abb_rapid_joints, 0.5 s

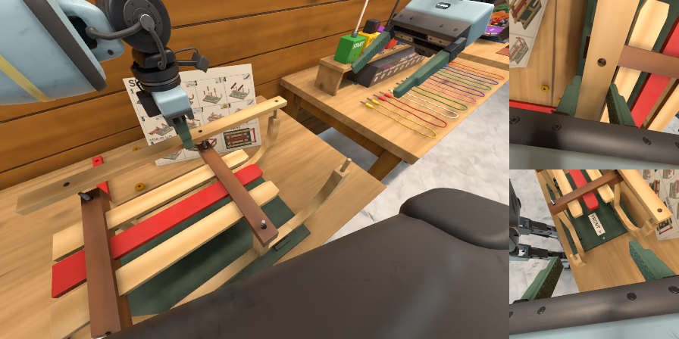R joints 153 78 -101 96 -38 92 119, 430 -356 370, -1 71 -71, 100 1 0, 96. L joints 135 13 -94 81 -74 93 -7, 528 23 252, -1 1 -100, -97 -25 1, 36. Torso joints 379. Base. Head -20 52. Camera 195 -26 514, 58 -21 -79, -34 -94 0
T_ROB_R: MoveAbsJ [153.0,77.8,-100.8,96.4,-38.3,92.5,118.6], vmax, fine, tool0;
T_ROB_R: g_MoveTo 95.6;
T_ROB_L: MoveAbsJ [134.9,12.5,-93.5,80.7,-74.3,93.1,-7.4], vmax, fine, tool0;
T_ROB_L: g_MoveTo 35.6;
Set_torso [379.2];
Set_base [0.0,0.0,0.0];
Set_head [-20.0,52.0];

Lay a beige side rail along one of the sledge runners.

T_ROB_L: MoveAbsJ [134.4,12.5,-93.9,81.0,-74.8,92.5,-7.2], vmax, fine, tool0;
T_ROB_L: g_MoveTo 25.7;
Set_base [0.0,0.3,0.0];
